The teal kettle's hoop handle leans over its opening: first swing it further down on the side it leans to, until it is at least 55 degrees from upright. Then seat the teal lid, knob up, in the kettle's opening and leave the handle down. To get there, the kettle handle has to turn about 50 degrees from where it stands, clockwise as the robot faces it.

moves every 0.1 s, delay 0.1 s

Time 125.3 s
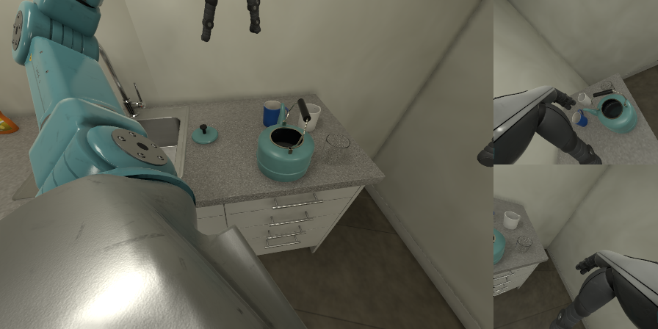C546 R570528290500600500583500556096t515488623i521606624m504606625e587493215 L495521367500600500417500444096t515512623i521394624m504394625e424522341

hold
L502502500t500494501i500506501m500506500
L505506500t500489501i500511501m500512500
L512514500500499500500t500489501i500512501m500512500
L519522501500498500500t500488500i500512500m500512500
L525529501500498500500t500497500i500501500m500501500
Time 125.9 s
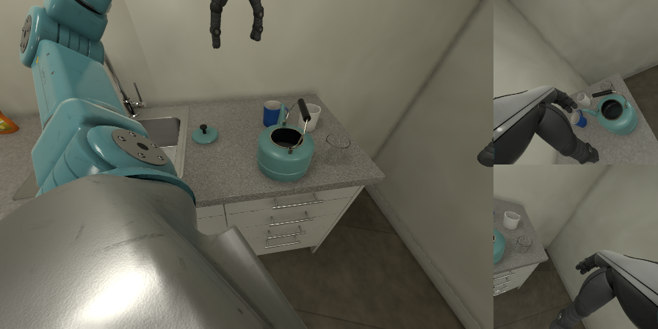C546 R570528290500600500583500556096t515488623i521606624m504606625e587493215 L500527367500600500418500443077t515499624i521408626m504407625e425525343

L529534501500498500500t500491500i500505500m500503500
L531536500500498500500t500497500i500502500m500503500
L532537500500498500500t500495500m500505500
L532536501500497499500i500503500m500505500
L533536501500497499500t500491500i500505500m500502500
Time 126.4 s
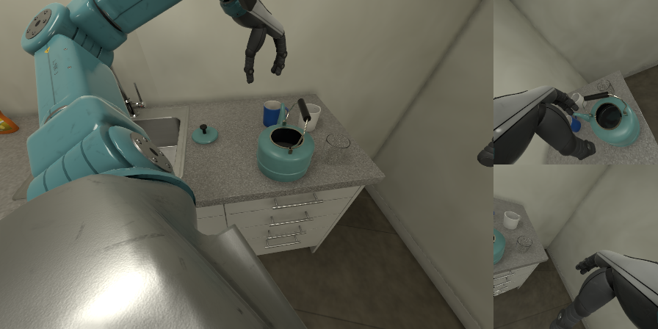C546 R570528290500600500583500556096t515488623i521606624m504606625e587493215 L516546367499600500421499439065t515493624i521412626m504412625e428521344

L531534501t501481498i500512499m500505499
L527531501501498499500t500499500i500501500m500501500
L521523501t500507500i500497500
L514514500500499499500
L507507500
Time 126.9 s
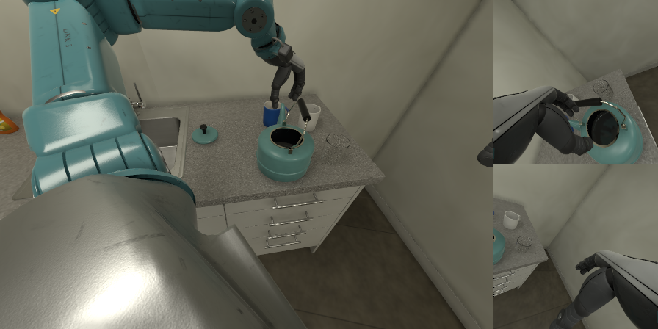C546 R570528290500600500583500556096t515488623i521606624m504606625e587493215 L528561367499600500423499437060t515490624i521415626m504415625e437510345

hold
hold
L500501500
L501506500
L503511501
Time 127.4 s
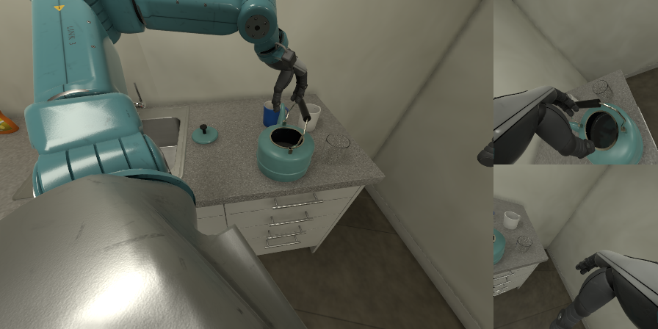C546 R570528290500600500583500556096t515488623i521606624m504606625e587493215 L529562367500600500423500437062t515492624i521415625m504415625e437510345

L509515501
L515515501
L521513500
L524510499
L525511499
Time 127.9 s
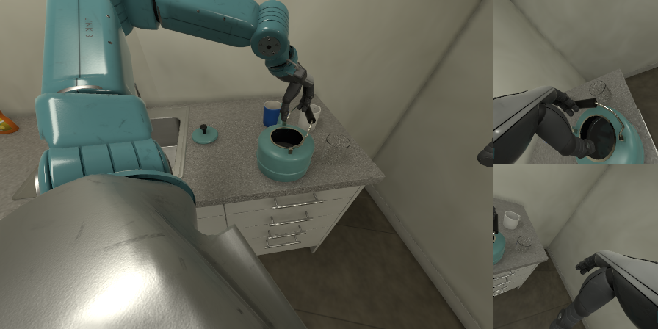C546 R570528290500600500583500556096t515488623i521606624m504606625e587493215 L538569367499600500423499436062t515492624i521415625m504415625e448504347

L524514500500500499500
L521517500
L519518500
L514516500
L509512500
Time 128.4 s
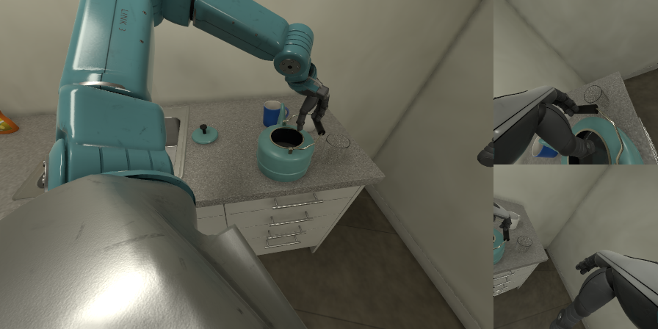C546 R570528290500600500583500556096t515488623i521606624m504606625e587493215 L548578367500600500423500436062t515492624i521415625m504415625e462502348

L505507499
hold
hold
hold
L495496503500499500500
L488491506500497500500
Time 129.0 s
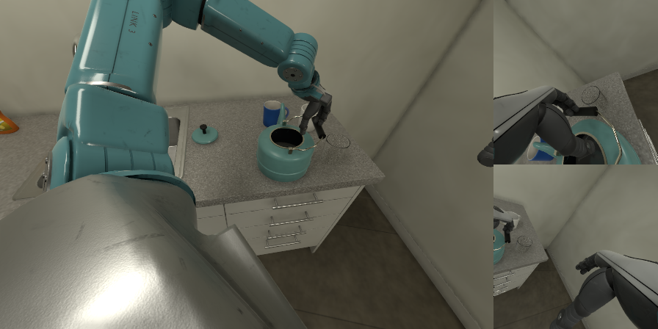C546 R570528290500600500583500556096t515488623i521606624m504606625e587493215 L550580367500600500423500436062t515492624i521415625m504415625e463503349

L476489512500494500500
L465490518500491500500
L456492522500490500500
L453496524500489500500
L457500521500490500500
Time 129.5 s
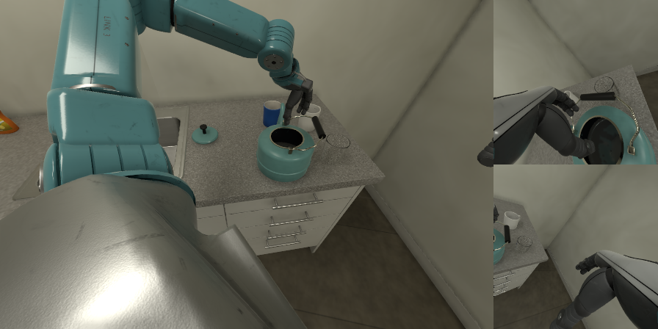C546 R570528290500600500583500556096t515488623i521606624m504606625e587493215 L533575376501600500432501426062t515492624i521415625m504415625e443510348

L464501518500492501500e466534497
L467502516500492501500e474532496
L467503517500492501500e479509491
L466504517501492501500e483483485
L462504519501491501500
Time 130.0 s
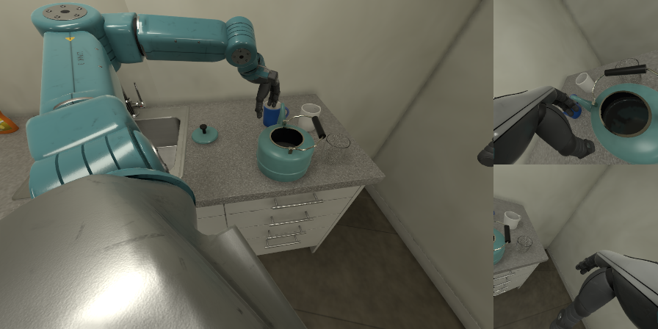C547 R570528290500600500583500556096t515488623i521606624m504606625e587493214 L514576385501600500445501417062t515492624i521415625m504415625e429518343

L456507521500490501500
L452508524500489501500
L450510525500488501500
L451511525500488500500
L452513525500488500500
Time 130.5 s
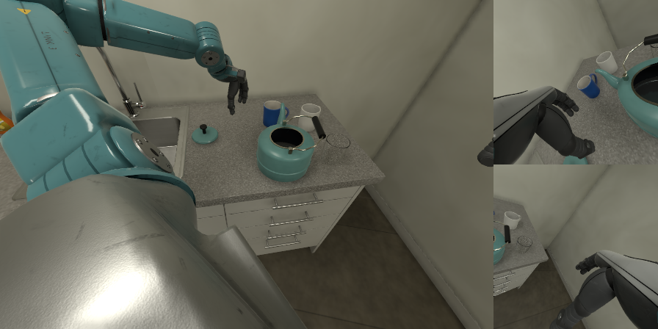C546 R570528290500600500583500556096t515488623i521606624m504606625e587493215 L490580398500600500462500407062t515492624i521415625m504415625e422509335

L452516524500488501500
L453520523500488501500
L455523522501489500500
L462526520501489500500
L470528516500490501500
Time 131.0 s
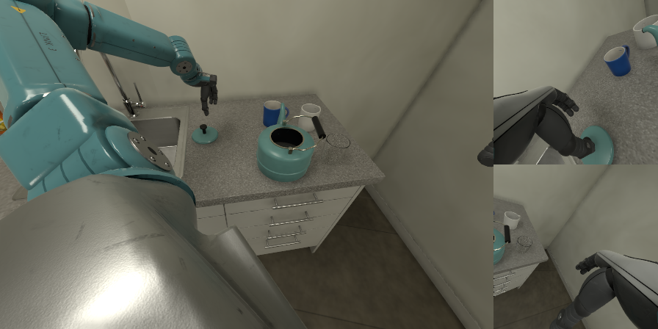C546 R570528290500600500583500556096t515488623i521606624m504606625e587493215 L465590410501600500483501402062t515492624i521415625m504415625e421510335

L482524509500493501500
L492517504500496501500
L498508501
hold
hold
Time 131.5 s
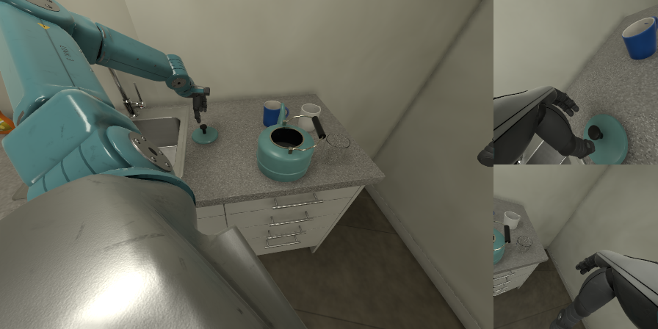C546 R570528290500600500583500556096t515488623i521606624m504606625e587493215 L458599414500600500492500400062t515492624i521415625m504415625e421514337

L500506499t500496500i500503500m500503500
L500514498t500494500i500505500m500505500
L500522499m500505500
L500526500t500495500i500505500m500505500
L501523499t500496500i500505500m500505500
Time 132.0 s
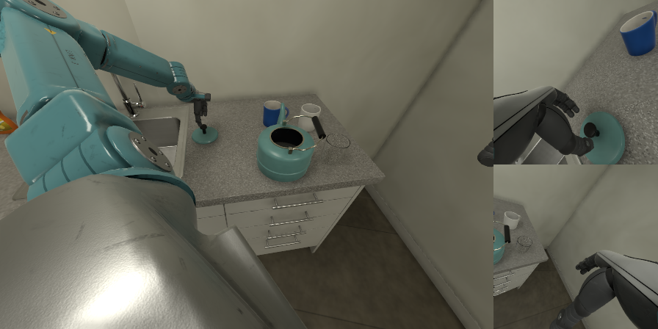C546 R570528290500600500583500556096t515488623i521606624m504606625e587493215 L458606413500600500492500400052t516486624i521419625m504419625e422519339

L501516499501500499500t500496500i500505500m500505500
L500508500t499496500i500505500m500505500
Lt499496500i500505500m500505500
Lt500496500i500505500m500505500
Lt500496500i500505500m500505500
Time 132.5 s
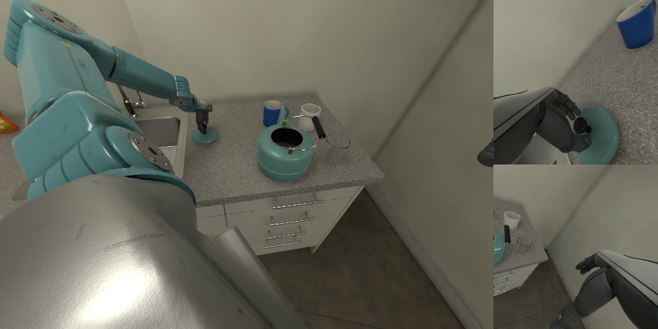C546 R570528290500600500583500556096t515488623i521606624m504606625e587493215 L458612413501600501492501400039t515481624i521427625m504427625e422521340

Lt500496500i500505500m500505500
Lt500496500i500505500m500505500
Lt500496500i500505500m500505500
Lt500496500i500506500m500505500
Lt500495500i500506500m500505500
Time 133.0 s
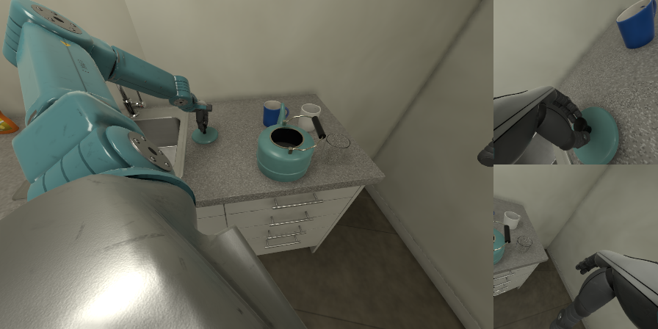C546 R570528290500600500583500556096t515488623i521606624m504606625e587493215 L458612413501600501492501400026t515475624i521434626m504435625e422521340

Lt499500500i500501500m500505500
Lt500495499i500504499m500501499
Lt501489497i500506497m500502498
Lt501486496i500508497
Lt501487497m500503499
Li499509498m500504499
hold
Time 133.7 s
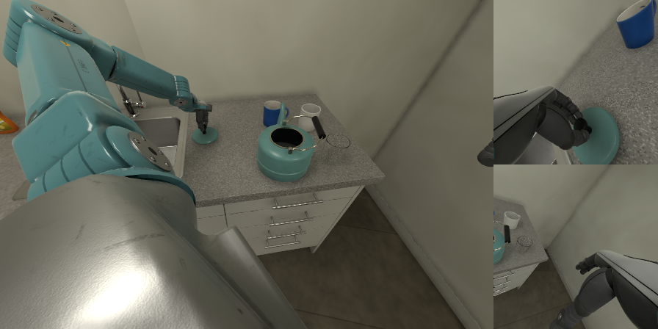C546 R570528290500600500583500556096t515488623i521606624m504606625e587493215 L458612413501600501492501400022t515474624i521437626m504437625e422521340

L500499500t501487497
L501495499500501500500
L503487498500502500500i500509497m500504498
L507475497500505500500
L511464495499508500500t501486497i500510497
L516457492499510500500
